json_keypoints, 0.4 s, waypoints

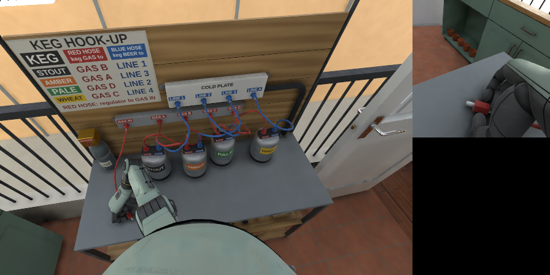R 431 325 -3, -23 -15 -96, -55 84 0, 14, tips 22 33 129, 23 80 130, 8 52 89, -13 48 80. Base. Camera 106 -6 946, 63 -5 -78, -9 -100 0
{"arm": {"points": [458.7, 343.0, 112.6, 439.9, 310.4, -2.5, 421.5, 338.7, -2.6], "thumb": [22.2, 33.2, 128.5], "index": [23.0, 79.8, 130.4], "middle": [7.7, 52.3, 89.5], "ring": [-13.3, 48.3, 79.5]}, "base": [0.0, 0.0, 0.000]}

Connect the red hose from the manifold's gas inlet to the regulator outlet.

{"arm": {"points": [458.3, 343.0, 110.7, 439.4, 311.5, -4.6, 422.3, 337.7, -4.8], "thumb": [21.6, 36.3, 128.5], "index": [23.1, 76.7, 130.3], "middle": [7.7, 52.4, 89.7], "ring": [-13.3, 48.3, 79.1]}}
